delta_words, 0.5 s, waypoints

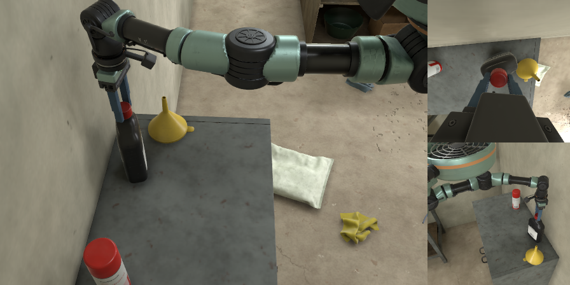R -212 690 684, 0 100 0, 23 0 97, 39. Camera 910, 0 76 65, 100 0 0

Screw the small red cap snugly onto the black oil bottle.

R right 0 ccw 1 open 15
